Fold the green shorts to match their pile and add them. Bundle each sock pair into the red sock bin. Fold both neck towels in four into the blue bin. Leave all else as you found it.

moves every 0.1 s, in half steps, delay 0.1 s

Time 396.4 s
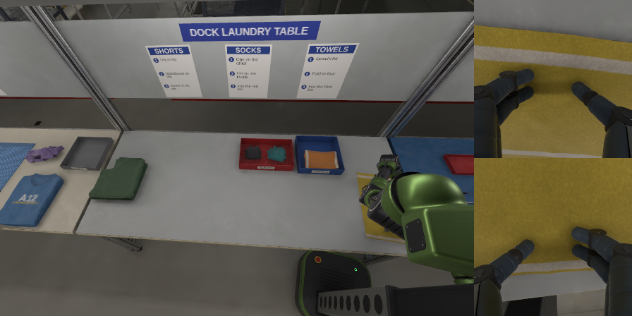C556 R704808329500600500599500484044t500469645i512530647m488530646e716739241 L717808404500600500599500483044t500531645i512470647m488470647e646727343

Rm500500501
Rt500499500
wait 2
Rt500504500i500495500m500495500 Lt500495500i500505500m500505500
hold
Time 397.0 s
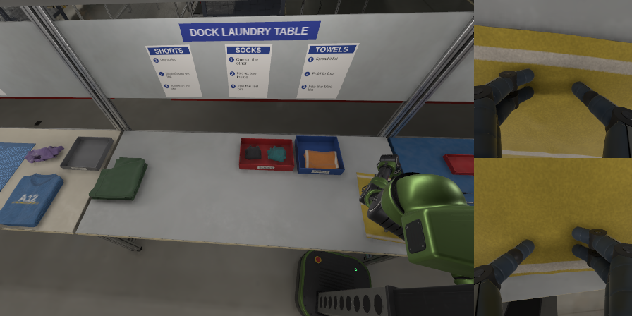C556 R704808329500600500599500484043t500469645i512530646m488530647e716739241 L717808404500600500599500483043t500531645i512470646m488470647e647727344

Rt500505500m500495500
Rt500505500i500495500m500495500 Lt500495500i500505500m500505500
Ri500495500m500495500 Lm500505500
R500502498t500504500m500495500 Lt500496500i500504500m500505500
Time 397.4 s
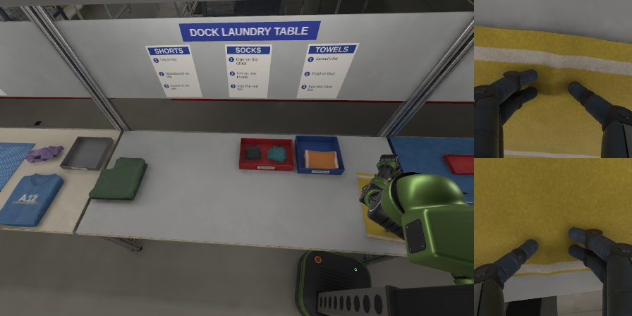C556 R704808329500600500599500484032t500475645i512524646m488524646e716739241 L717808404500600500599500483032t500525645i512475646m488476646e647727344

Rt500504500i500496500m500495500 Lt500495500i500504500m500505500
R500504498t500504500i500496500m500496500 Li500504500m500504500
Rt500504500i500496500m500496500 Lt500496500i500504500m500504500
Rt500504500i500496500m500496500 Lt500496500i500504500m500504500
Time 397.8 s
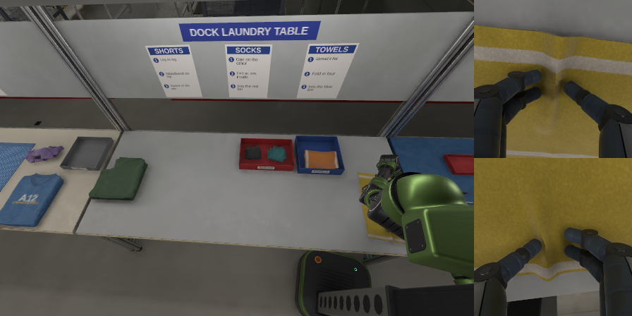C556 R704808329500600500599500484024t500479645i512520646m488520646e716739241 L717808404500600500599500483024t500521645i512480646m488480646e647727344

Rt500504500i500496500m500496500 Lt500496500i500504500m500504500
Rt500504500i500496500m500496500 Lt500496500m500504500
Rt500504500i500496500m500496500 Lt500496500i500503500m500504500
Rt500504501i500496501 Lt500496500i500503500m500504500
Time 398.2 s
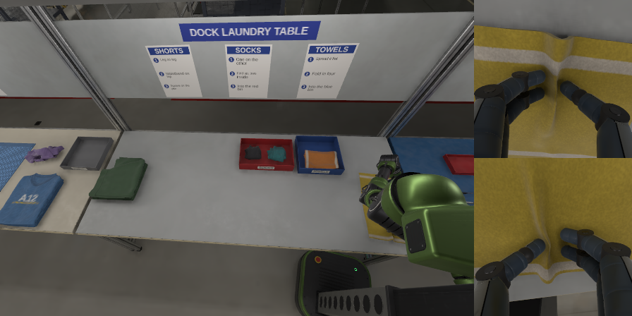C556 R704808329500600500599500484015t500483645i512516646m488515646e716739241 L717808404500600500599500483015t500516645i512483646m488484646e647727344

Rt500504501i500496501m500497501 Lt500496500i500503500m500504500
Rt500505500i500496500m500497501 Lt500496501i500503501m500504501
Rt500506500i500495500m500496501 Lt500496501i500503501m500504501
R500504498t500506499i500495500m500495500 L498506499t500495500i500504500m500505500
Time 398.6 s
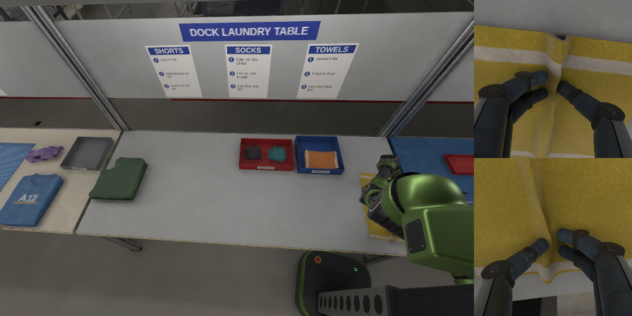C556 R704808329500600500599500484008t500487646i512512647m488513647e716739241 L717808404500600500599500483008t500512646i512486647m488488647e647727344

Rt500502499i500495500m500494500 Lt500494500i500505500m500506500
R500504498i500494500m500494500 L497506497t500496500i500505500m500506500
Ri500494499m500494499 Lt500499499i500505500m500506499
Ri500494499m500494499 L497506497i500507500m500502499
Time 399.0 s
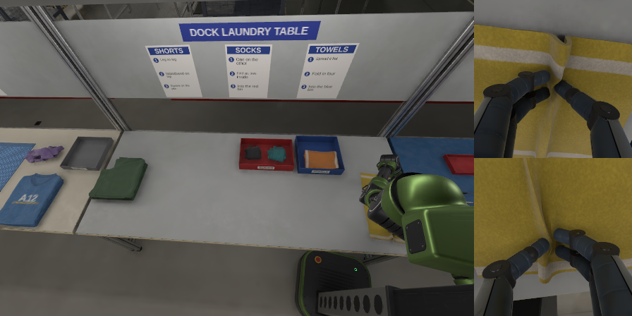C556 R704808329500600500599500484004t500487646i512508647m488508647e716739241 L717808404500600500599500483004t500511647i512489648m488491648e647727344

Rt500502499i500494499m500494499 Li500507499
Ri500499500 L497504497i500505499
Ri500499499m500499499 Lt500489495i500508496m500509496
Rt500512495i500492496m500493496 Lt500480490i500515493m500516493
R499502496t500521490i500485493m500486493 Lt500473485i500520490m500521490
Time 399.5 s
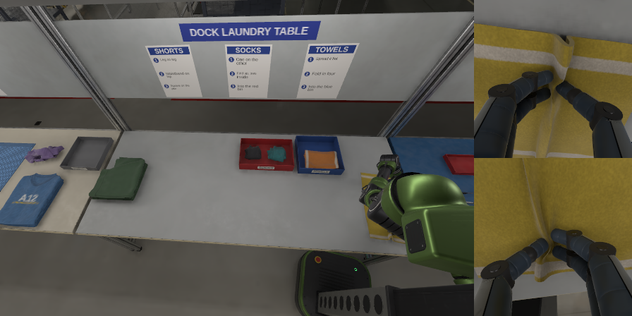C556 R704808329500600500599500484003t500486646i512506646m488506647e716739241 L717808404500600500599500483002t500511646i512492647m488492647e646727344

R499502496t500526485i500481490m500481490 L497504497i500519490
hold
R498504499t500524487 L498506499
hold
R498504499
R500504498 L498504499
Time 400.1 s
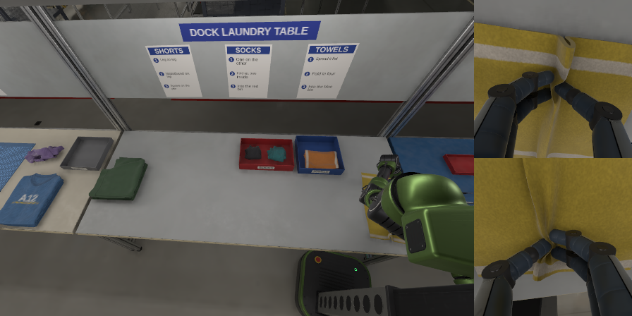C556 R704808329500600500599500483000t500489645i512504645m488504645e716739241 L717808404500600500599500483000t500510645i512493646m488493646e647727344

hold
hold
hold
R500506498 L497506497
hold
R500504498
L498504499
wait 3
L497506497
hold
hold
L498504499
hold
hold
R503482495499500494500 L501482496500500494500
R506460492499502486500 L504458493499500488500
R510438491497502480500 L508438492498500482500
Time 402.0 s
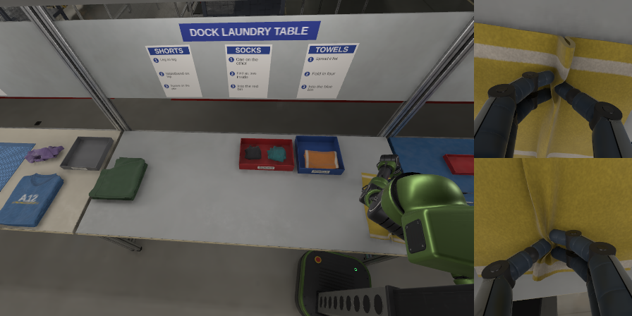C556 R704808329500600500599500483000t500489645i512504645m488504645e716739241 L717808404501600500599499483000t500510645i512493646m488493646e646727343

R512430489497502478500 L510428489497500480500
R512428489496500476500 L512426489497500478500
R514428488496500476500 L514428488496500476500
R514428488496500474500 L516428490496500474500
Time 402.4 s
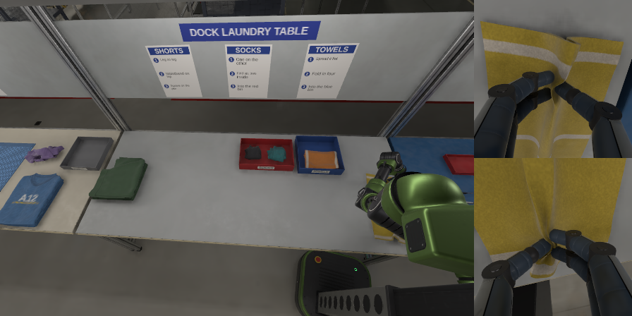C556 R707796327513599498598487483000t500489644i512504645m488504645e720738239 L719796402513599498598487483000t500510645i512493646m488493646e641732339

R516428488496500474500 L516430490496500474500
R516430488495500472500 L517428487495500472500
R517430487495500472500 L517430487495500472500
R519432485495500470500 L519430485495500470500
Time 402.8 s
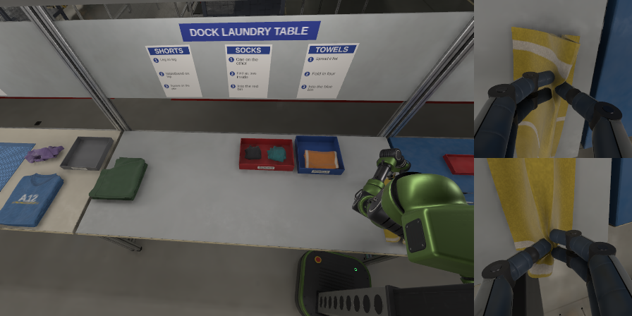C556 R710784326527596496595472483000t500489644i512505646m488504646e723739241 L723784401527596496595473484000t500510645i512493646m488493646e638734337

R519434485495500470500 L519434487495500470500
R514452490 L514452488497500478500
hold
L501490498
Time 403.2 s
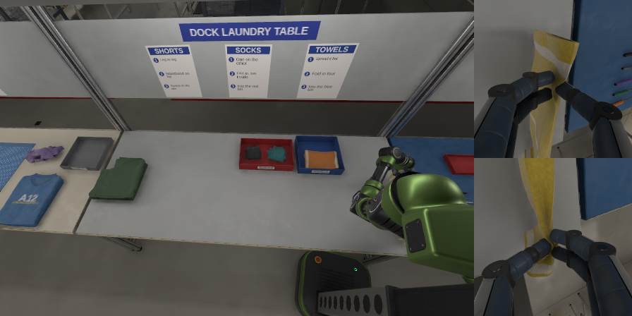C556 R713775324540592494590460484000t500489644i512505646m488504646e725740243 L726775399540592494590460485000t500510645i512493646m488493646e636735335

R500498498500500498500
R498500499500500498500
hold
hold
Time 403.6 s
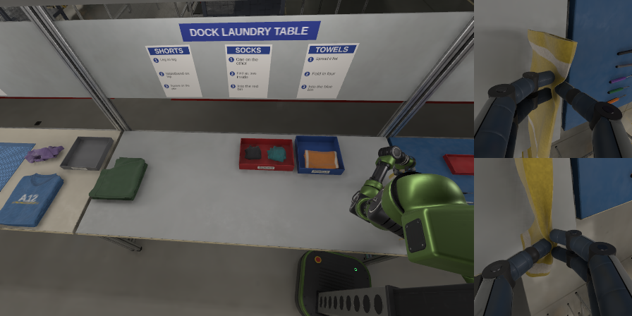C556 R713774324542591493589458484000t500490644i512505646m488504646e726740244 L726774399541591493590458485000t500510645i512493646m488493646e636735335

hold
hold
hold
hold
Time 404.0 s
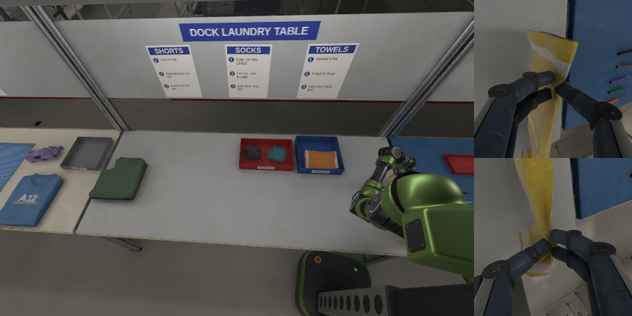C556 R713774324542591493589458484000t500490644i512505646m488504646e726740244 L726774399541591493590458485000t500510645i512493646m488493646e636735335

hold
hold
hold
hold
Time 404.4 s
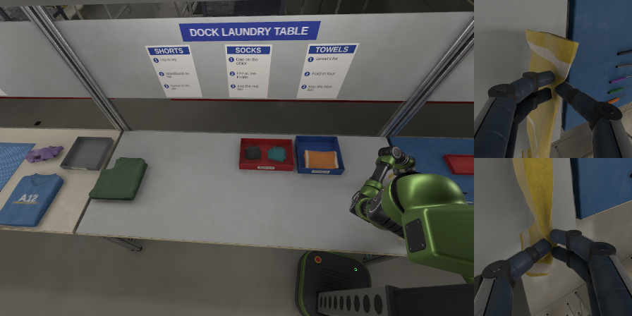C556 R713774324542591493589458484000t500490644i512505646m488504646e726740244 L726774399541591493590458485000t500510645i512493646m488493646e636735335

hold
hold
hold
hold
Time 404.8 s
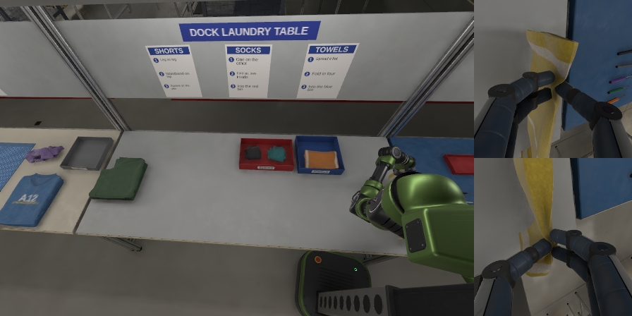C556 R713774324542591493589458484000t500490644i512505646m488504646e726740244 L726774399541591493590458485000t500510645i512493646m488493646e636735335

hold
hold
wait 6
R476502502499500494500 L476502502498500492500
R454506505498500490500 L452506506499500486500
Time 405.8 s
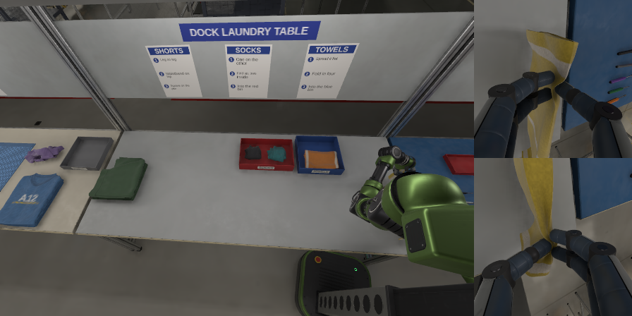C556 R713774324542590493589457484000t500490644i512505646m488504646e726740245 L726774399542591493589458485000t500510645i512493646m488493646e636735335

R435512510497498486500 L433514511497500480500
R426516510497500486500 L427518512497502480500
R426520510497500486500 L427520512497502480500
R428524508499500488500 L428524510498500482500
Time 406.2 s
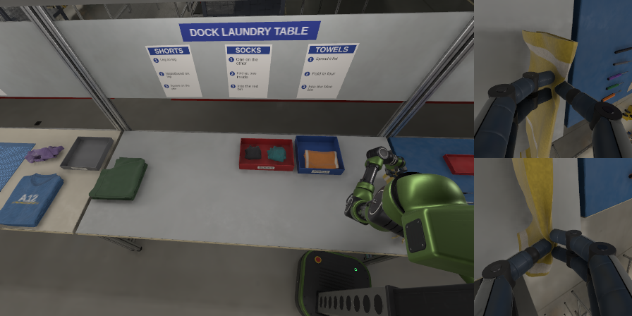C556 R702777326549587491585450486000t500490644i512505646m488504646e728742255 L715777401551585492584448485000t500510645i512494646m488494646e629738333

R432530507499500488500 L432530509496500483500
R434534506500500490500 L436534508496500484500
R436538508498500490500 L438538509497500486500
R438540509498500492500 L440542509499500486500
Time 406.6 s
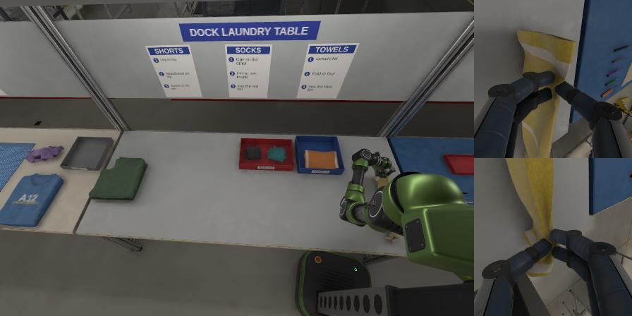C556 R691782327555583491582444486000t500490644i512505646m488505646e726744263 L704782403559580490579440486000t500510645i512494646m488494646e624739331

R442544508498500492500 L440544509499500488500
R444546508499500494500 L442546506500500490500
R444548508499500494500 L444546508498500490500
R446548505499500494500 L446548507498500492500
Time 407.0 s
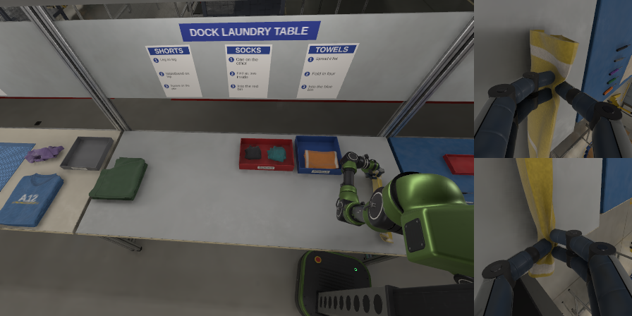C556 R682789329559580489579440487000t500490644i512505646m488505646e722745270 L695790404564576489575435487000t500510645i512494646m488494646e621739332

R446548505 L446548507498500492500
R446548505501500496500 L446550507499500494500
R446546507501500496500 L446548507499500494500
R444546508 L444544508500500494500
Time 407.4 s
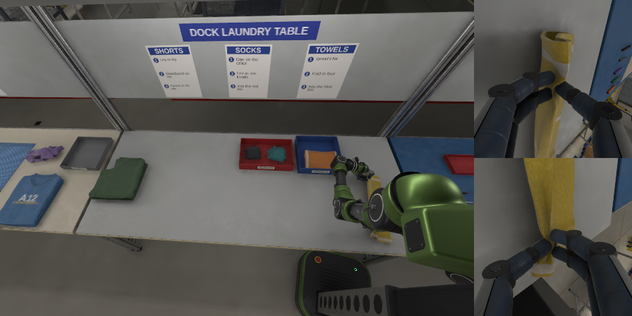C556 R673797330562578489577437487000t500490644i512505646m488505646e716745276 L686798406567573488572432488000t500510645i512494646m488494646e619738335

R442544508499500496500 L442542508500500494500
R444540506 L444540508499500494500
R460528504 L460528506
hold
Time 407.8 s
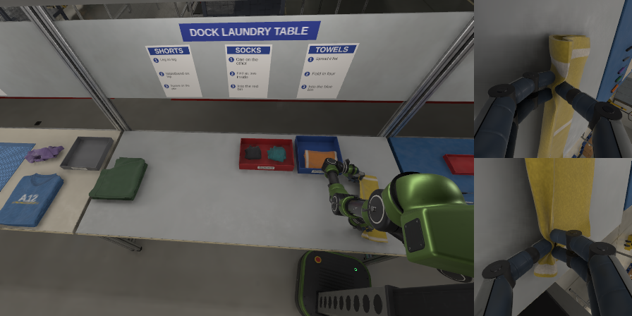C556 R665804332563576489575436487000t500490644i512505646m488505646e710744280 L678804407570571488570429488000t500510645i512494646m488494646e617737339

hold
hold
hold
hold
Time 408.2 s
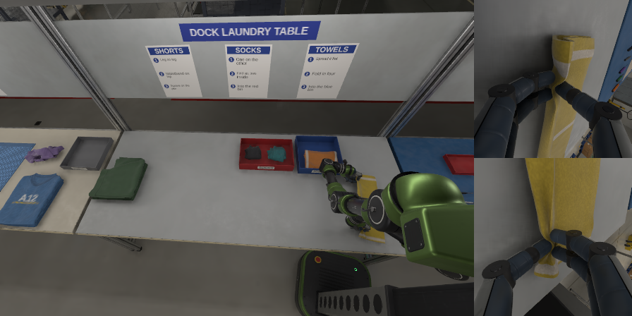C556 R664805332563577489576436487000t500490644i512505646m488505646e708744282 L677805407570570488569429488000t500510645i512494646m488494646e616735342

hold
hold
L501498498
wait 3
Rt500519490i500485492m500486492 Lt500479488i500514493m500515492
Rt500506496i500499497m500499497 Lt500493495i500501498m500502497
Rt500491501i500512500m500513500 Lt500508499i500488500m500489500
